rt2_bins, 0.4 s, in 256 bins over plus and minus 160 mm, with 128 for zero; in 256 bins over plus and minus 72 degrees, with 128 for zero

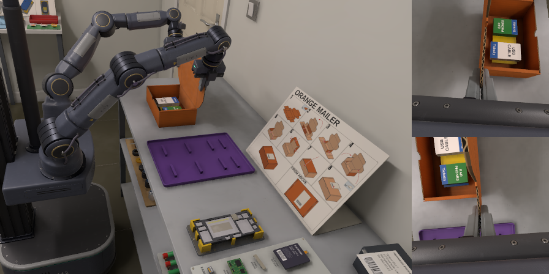R 582 -140 965, 0 34 -94, 100 0 0, 2. L 583 159 939, 0 -64 -77, -100 0 0, 2. Base. Camera 127 -1185 1479, 36 76 -54, 93 -35 12

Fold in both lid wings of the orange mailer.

0 115 132 128 128 128 87 255 114 125 127 128 128 169 255 128 128 128
